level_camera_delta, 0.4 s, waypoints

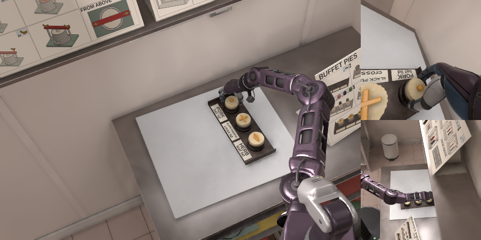R 85 1310 965, 0 100 0, -92 0 39, 57, tips 13 5 105, 20 74 105, 5 74 106, -9 35 50, -18 34 46. Base. Camera 1374, -7 83 56, 100 9 0

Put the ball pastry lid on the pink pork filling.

R485455484500505500513t500493500i500507500m500506500r500499505l500499504 B500500500
